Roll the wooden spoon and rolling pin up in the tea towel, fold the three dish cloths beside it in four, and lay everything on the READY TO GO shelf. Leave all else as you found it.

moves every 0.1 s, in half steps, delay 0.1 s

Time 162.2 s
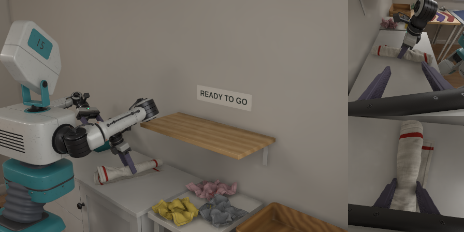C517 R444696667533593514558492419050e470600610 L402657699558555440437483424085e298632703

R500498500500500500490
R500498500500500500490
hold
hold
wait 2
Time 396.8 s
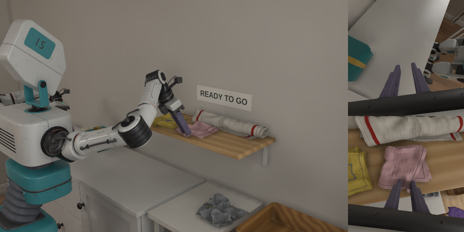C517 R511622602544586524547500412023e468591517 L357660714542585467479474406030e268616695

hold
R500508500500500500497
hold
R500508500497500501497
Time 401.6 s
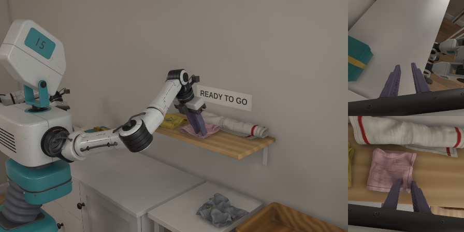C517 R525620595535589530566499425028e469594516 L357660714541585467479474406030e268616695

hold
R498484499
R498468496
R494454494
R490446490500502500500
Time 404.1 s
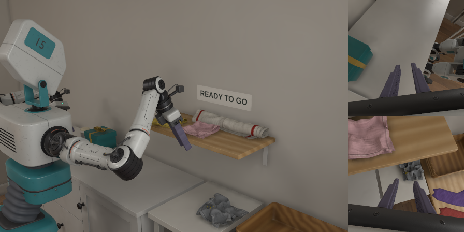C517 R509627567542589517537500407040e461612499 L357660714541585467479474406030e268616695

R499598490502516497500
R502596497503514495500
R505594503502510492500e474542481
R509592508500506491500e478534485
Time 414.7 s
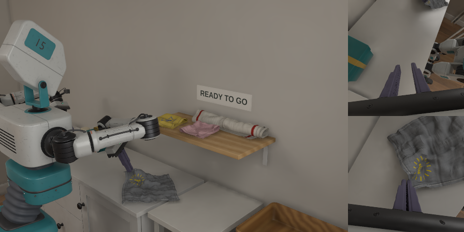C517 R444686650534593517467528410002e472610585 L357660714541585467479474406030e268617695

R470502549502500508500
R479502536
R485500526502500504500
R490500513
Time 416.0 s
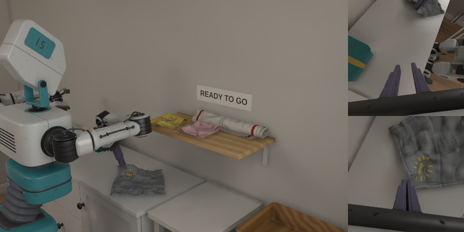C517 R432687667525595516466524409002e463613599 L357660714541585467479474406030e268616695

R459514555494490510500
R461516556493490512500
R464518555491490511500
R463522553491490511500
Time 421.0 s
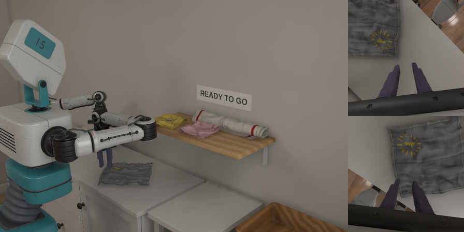C517 R416682648501599512595503470034e470614588 L402678699501598479401498487034e328625711

R498504460499468497500 L548520468506514497500
R498504464499474497500 L542516471505512499500
R499504474501480498500 L532512479505508499500
R499504481501486498500 L524508486504506498500
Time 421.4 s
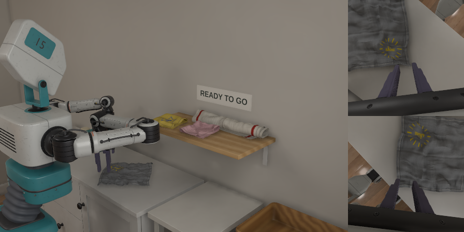C517 R415683639500599513600501494034e473614582 L412682692500599484400499497034e338626709

L511506493
hold
L500500500500500500500
hold
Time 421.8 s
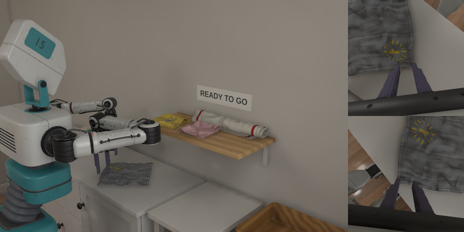C517 R415683637500599514600500500034e474615581 L416683690500599486400500500034e341627708

R500500500 L500500500
R500506500 L500506500
R501514503 L499514497
R500524504 L501524494
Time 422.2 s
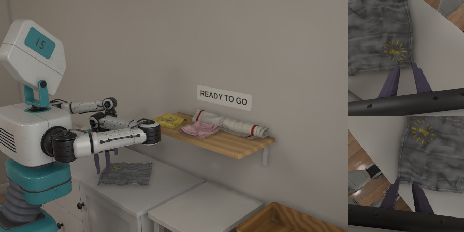C517 R415684637500599514600500500034e474615581 L416684690500599486400500500034e341627708

R499530506 L502530492
R499532506 L502532492
R500532507 L502532492
R500532507500498500500 L502532492
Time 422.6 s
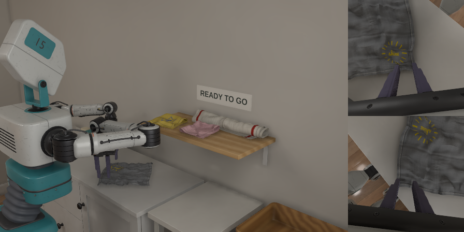C517 R415690638500599514600500500034e474618582 L416690688500599486400500500034e342630707

R499532506 L502532492502500501500
R499526506 L501524494
R500518504 L502518497
R501508503
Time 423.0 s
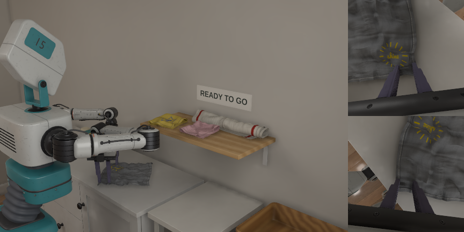C517 R415696639500599513600500501034e473622583 L416696687500599486400500500034e342633707

R500502500
hold
L498500499
hold
L500500500
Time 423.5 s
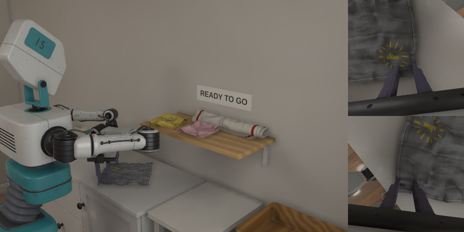C517 R415697639500599514600500501034e473623583 L416697687500599486400500500034e342633706

hold
R500502500 L500504500
R500506500 L500506500
R500508500 L500508500
R500508500 L500508500
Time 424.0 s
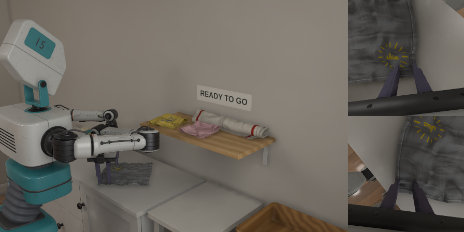C517 R415698639500599514600500501034e473623583 L416698687500599486400500500034e342633706

R500508500 L500510500
R500510500
hold
L500512500
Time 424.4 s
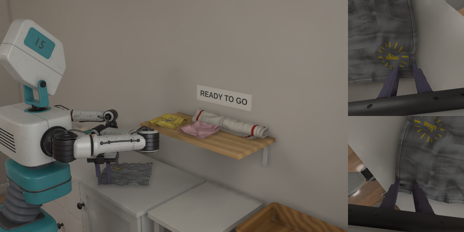C517 R415698639500599514600500501034e473624583 L416698687500599487400500500034e342634706

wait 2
R500510500500500500497 L500510500497500501497
R500508500
L500508500500500500500
R500506500 L500508500500500500497
hold
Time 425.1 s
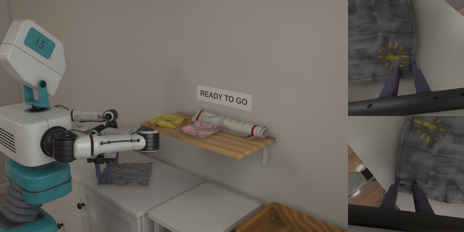C517 R415698639500599514600500501034e473624583 L416698687500599486400500500032e342634706

R500506500499500502497 L498508499499500502497
hold
R500508500500500500497 L500508500500500500497
hold
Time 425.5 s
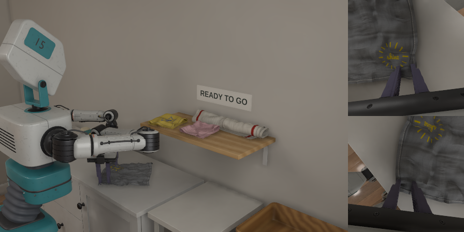C517 R415698639500599514600500501028e473624583 L417698687500599486400500500026e342634706

R500508500500500500497 L497510501500500500497
hold
R501506498499500502497 L497508501499500502497
hold
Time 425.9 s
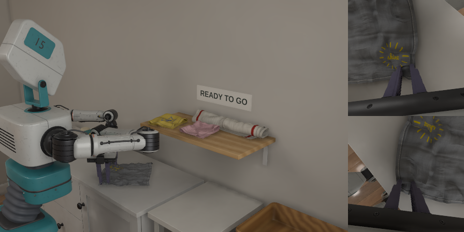C517 R415698640500599514600500501023e473624583 L417698686500599487400500500021e342634706

R500506500500500500497 L500510500499500502497
hold
R500508500500500500497 L500510500500500500497
hold
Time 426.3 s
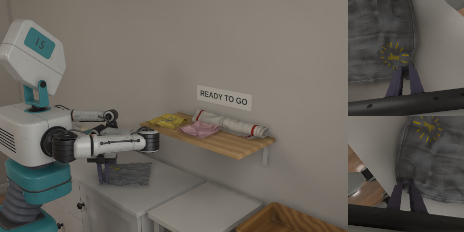C517 R415698640500599514600500501018e473624583 L416698686500599486400500500015e342634706

R499508497497500501497 L497510501500500500497
R501506498
R501506498500500500497 L497510501499500502497
hold
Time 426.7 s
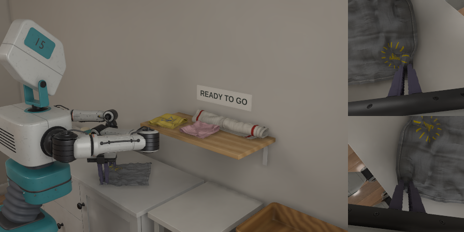C517 R415698640500599514600500501012e473624583 L417698686500599487400500500009e342634706

R500508500499500502497 L500510500499500502497
hold
R500508500500500500497
L500510500500500500507
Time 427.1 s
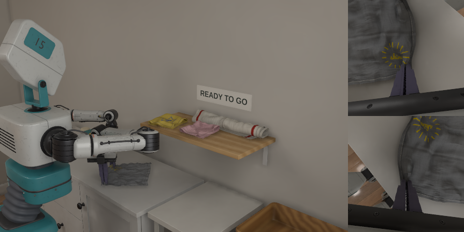C517 R415698640500599514600500501004e473624582 L416698686500599487400500500003e342634706

hold
R501508498497500501507
hold
L500508500
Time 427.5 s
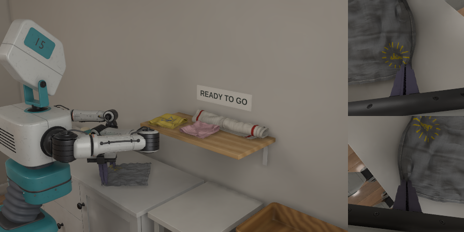C517 R415698640500599514600500501003e473624583 L416698686500599487400500500003e342634706

hold
R500508500500500500507
hold
hold
hold
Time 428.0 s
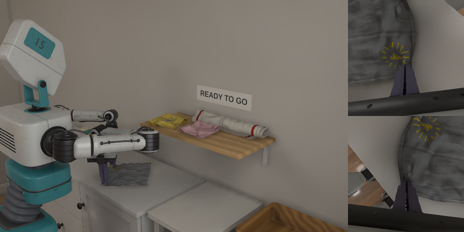C517 R415698640500599514600500501003e473624583 L416698686500599487400500500003e342634706

hold
R498498499 L497498501498498499500
R498486499500498500500 L494486503
R496468502501494498500 L489470503499496497500
R496454502499492497500 L485454503501492498500
R495446504500488496500 L476446505500488496500
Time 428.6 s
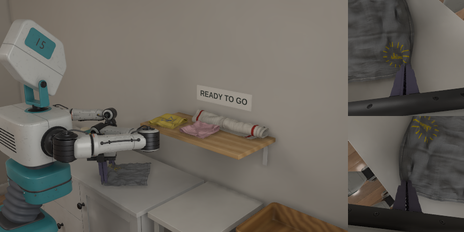C517 R415695640500599514600500503003e473622583 L415695687501599486400501498003e340632707

R493444508501484494500 L471444506500484496500
R492446509500480493500 L462446506501480494500
R494448510500478493500 L458448506501476494500
R492450509501476494500 L455450506501476494500
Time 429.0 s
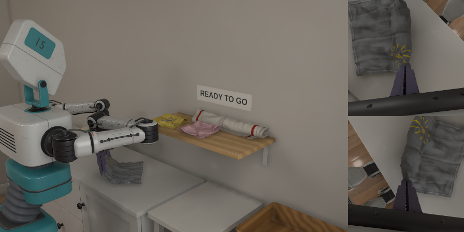C517 R414683641503599515599495514003e472615586 L409683688507599488401505486003e331628710

R492452509502476492500 L451452504501478494500
R493452512502476492500 L450452503501478494500
R493450512502478492500 L451452502500478493500
R495450509502478492500 L456450500500478493500
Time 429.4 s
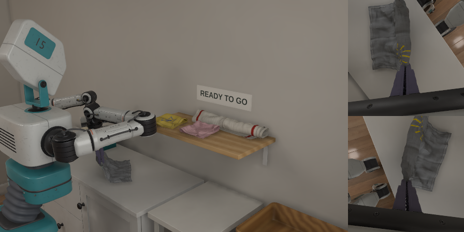C517 R412672643506598517594489532003e469608589 L398672689514599491406511469003e318624712

R498448508502478492500 L461448496501476494500
R498446508501478494500 L465446494503476495500
R500444509503478495500 L467444493502478497500
R500442509505478496500 L468442491502478497500
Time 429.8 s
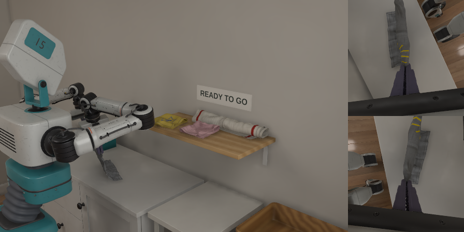C517 R411660645508598519587484547003e467601590 L389660689521598496413517453003e307619712

R502442508504478493500 L469440489505478496500
R502440508504478493500 L470440488505478496500
R501440510503478495500 L472442489503480495500
R502446508503480495500 L476446489502482497500
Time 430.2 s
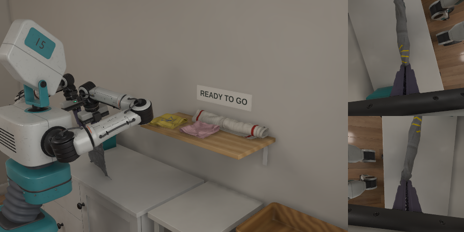C517 R411647647508597524577478560003e466595589 L382647686525597502423521440003e303614711

R503452506503482495500 L479452488502482497500
R504464505502488497500 L485462489501486498500
R502474504503492499500 L491474492501492498500
R501488503 L498488496
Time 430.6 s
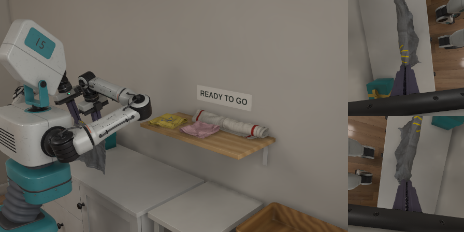C517 R412636649508596527567475569003e465591588 L378637684527596507432525431003e302609711

L500498500500498500500
R500500500
hold
hold
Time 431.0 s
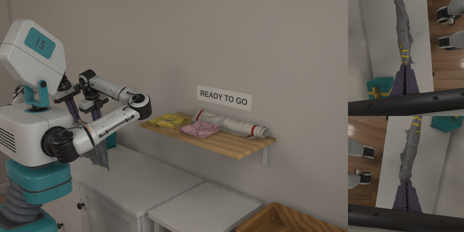C517 R412635649508596528566474570003e465590588 L377635684528596508434525429003e302608711

hold
hold
hold
hold
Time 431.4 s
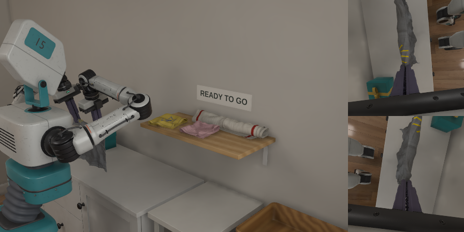C517 R412635649508596528566474570003e465590588 L378635684528596508434525429003e302608711

hold
hold
hold
hold
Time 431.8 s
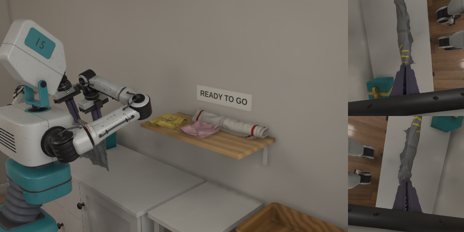C517 R412635649508596528566474570003e465590588 L378635684528596508434525429003e302608711

hold
hold
hold
hold
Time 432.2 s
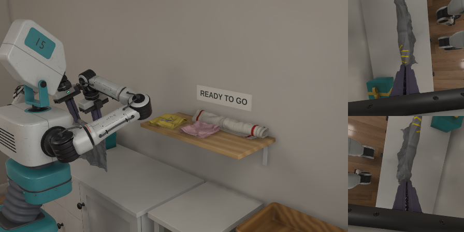C517 R412635649508596528566474570003e465590588 L378635684528596508434525429003e302608711

hold
hold
hold
hold
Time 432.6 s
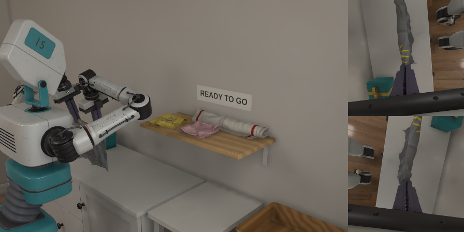C517 R412635649508596528566474570003e465590588 L378635684528596508434525429003e302608711

R502508504 L502508501
R506518506 L507516504
R510530510499498497500 L511526509503500499500e498506499
R514536515e505514499 L515534513e496510500
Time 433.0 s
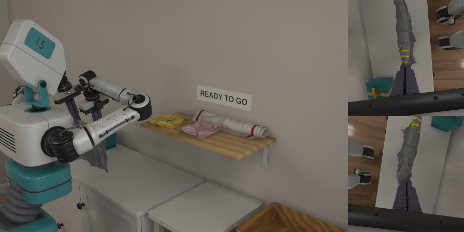C517 R412637650508596528566474570003e466591588 L378637684528596508434525429003e302609711

R519540520 L521540519e497516501
R526540527 L526542524500500500500
R531542531 L529540530
R532540532 L532538532
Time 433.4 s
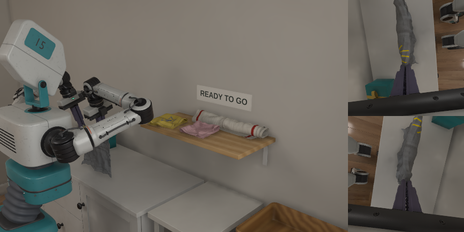C517 R417645654509596527565474571003e467596588 L382645688527596509434525430003e302612711

R531540531 L534538533
R531538531 L532540532
R531540531 L531540531
R531540531 L529542530500500500500
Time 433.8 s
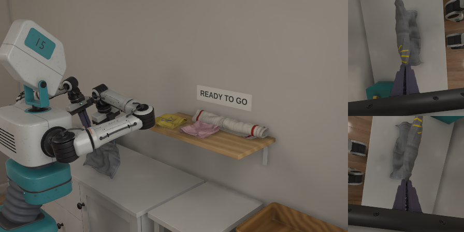C517 R424654661508596527565474571003e469602588 L390654695527596509434525430003e305616711

R531542531499500502500 L529542530
R529542530 L529542530500500500500
R528542528 L530542529
R528542528 L528540528500500500500
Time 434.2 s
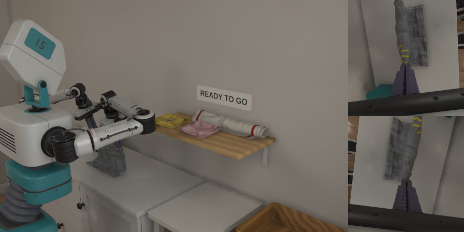C517 R430663668507596526566475571003e469607589 L396663702527596508433525430003e308620712

R526538527 L525538526
R521532524 L521532524
R516524516500500500500 L515524518
R510518510 L512516511
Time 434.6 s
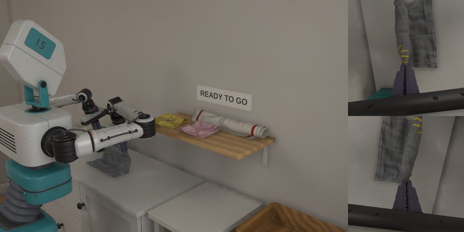C517 R436672673508596526566475571003e469612591 L402672707526596508433524430003e311624712

R506508506 L506510506
R502502501
hold
hold
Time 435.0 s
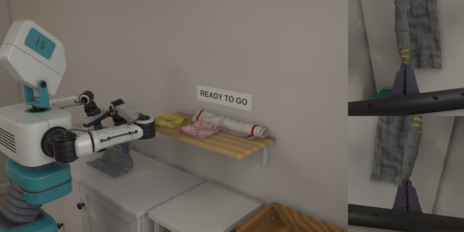C517 R437674675507596526566475571003e469613591 L403674709527596508433525430003e312625712

hold
R494504494499500502500 L494502494496500502500
R486510488497500505500 L486508488495498504500
R479516481494500506500 L478514483494498506500
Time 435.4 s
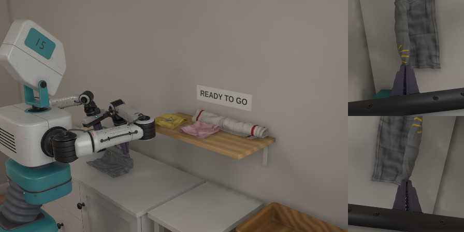C517 R436675674507596526566476571003e469614591 L402675708526596507433523429003e312625712

R472520477494500506500 L472520477494500506500
R471524474494500506500 L471522474492500507500
R474524473493500508500 L472524472492500507500
R476528477493500508500 L475528474494500506500
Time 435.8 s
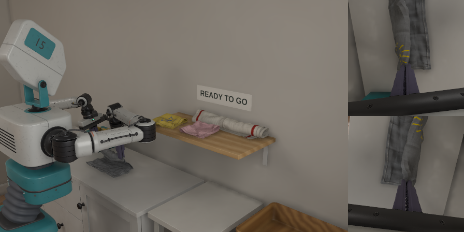C517 R431679669502598522567482572003e469616590 L396679703521598502433516428003e309626712

R478532478494500506500 L480534479494500506500
R482536483494500506500 L482538483494500506500
R487540486494500506500 L485538487494500506500
R490542490495500504500 L490540490495500504500
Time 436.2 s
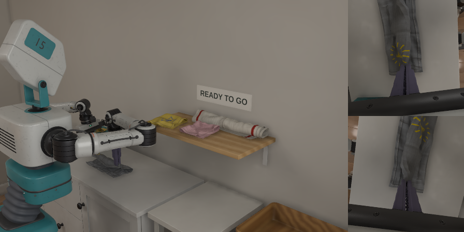C517 R426686665497598517568489573003e469620590 L392686699517599498432510427003e307628711

R492540493496500502500 L494540494496500502500e497506498
R496532495496500502500 L496534495496500502500
R498524496 L497524498
R498514499499500502500 L498512499499500502500
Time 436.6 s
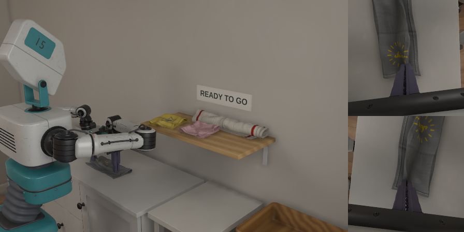C517 R425694663495599514568493573003e469624590 L391694697514599495432506427003e306630710

L500502500
hold
L500500500
R500500500500500500537 L500500500500500500537
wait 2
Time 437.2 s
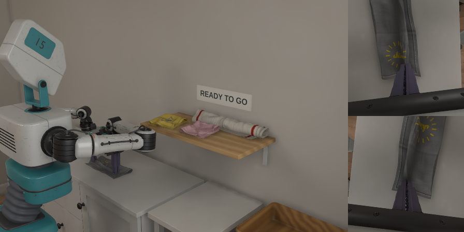C517 R425695663494599514568493573003e469625590 L391695697514599495432506427003e307631710

hold
hold
hold
hold
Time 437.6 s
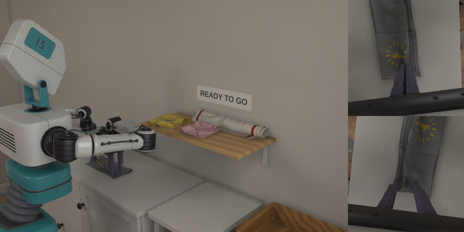C517 R425696663494599514568493573040e469625590 L391695697514599495432506427004e307631710

hold
hold
hold
R498504496 L498506499
R492508493 L498510496
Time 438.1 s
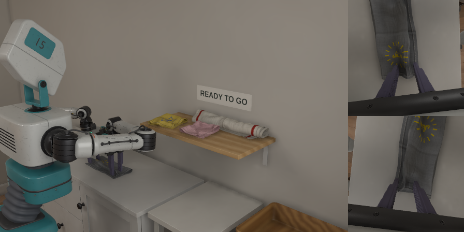C517 R425696663494599514568493573040e469625590 L391695697514599495432506427040e307631710

R494506494 L498508496
L498504499
hold
hold
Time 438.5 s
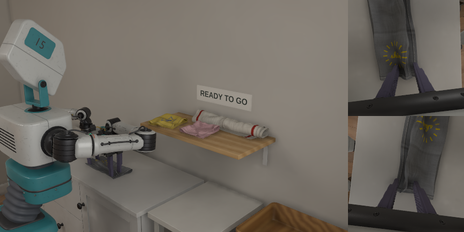C517 R424697662494599514568493573040e469626590 L390697697514599495432506427040e306631710

R500500500500500500497 L500500500500500500497
hold
hold
L500498500500500500497
hold
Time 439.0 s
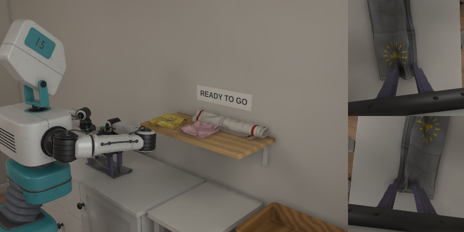C517 R424697662494599514568493573040e469626590 L390697697514599495432506427037e306632710

R500500500500500500497 L500500500500500500497
hold
R500500500500500500497 L500500500500500500497
hold
